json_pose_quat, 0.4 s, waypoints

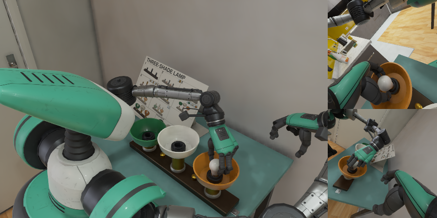R 540 -331 273, 2 14 -99, 18 97 14, 70, tips 15 5 124, 23 90 125, 6 89 125, -10 40 66, -21 39 60. L 420 -179 164, 1 1 -100, 39 92 1, 47, tips 16 -14 125, 24 -76 125, 6 -76 126, -10 -43 56, -22 -42 51. Base. Camera -137 -504 823, 57 59 -57, 71 -70 -1
{"right": {"position": [0.540, -0.331, 0.273], "rotation": [0.003, 0.090, 0.993, 0.073], "gripper": 0.070, "thumb": [0.015, 0.005, 0.124], "index": [0.023, 0.090, 0.125], "middle": [0.006, 0.089, 0.125], "ring": [-0.010, 0.040, 0.066], "little": [-0.021, 0.039, 0.060]}, "left": {"position": [0.420, -0.179, 0.164], "rotation": [0.003, 0.197, 0.980, 0.004], "gripper": 0.047, "thumb": [0.016, -0.014, 0.125], "index": [0.024, -0.076, 0.125], "middle": [0.006, -0.076, 0.126], "ring": [-0.010, -0.043, 0.056], "little": [-0.022, -0.042, 0.051]}, "base": [0.000, 0.000, 0.000]}

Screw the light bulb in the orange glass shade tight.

{"right": {"position": [0.540, -0.331, 0.274], "rotation": [0.003, 0.090, 0.993, 0.072]}, "left": {"position": [0.418, -0.179, 0.164], "rotation": [0.005, -0.214, 0.977, 0.002], "gripper": 0.061, "thumb": [0.015, -0.009, 0.125], "index": [0.023, -0.084, 0.125], "middle": [0.006, -0.084, 0.126], "ring": [-0.010, -0.041, 0.063], "little": [-0.021, -0.040, 0.057]}}
